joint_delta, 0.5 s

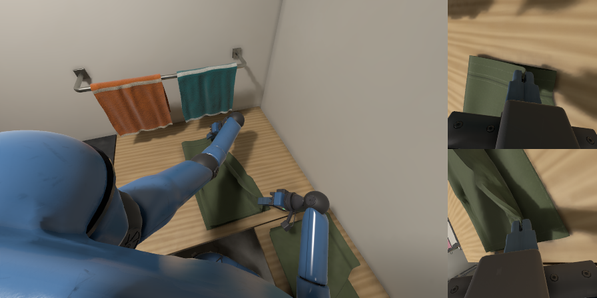R joints -11 -1 108 43 -95 4, 421 7 688, 1 70 -72, 28 -69 -67, 3. L joints 2 42 44 -41 -89 34, 655 380 683, -5 65 -76, 55 -62 -56, 4. Torso joints 646. Base. Head 25 52. Camera 98 32 1405, 56 26 -79, 42 -91 0

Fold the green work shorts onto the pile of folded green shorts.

R517502465519512485497 L492569343482530554496 B500500500 E500500
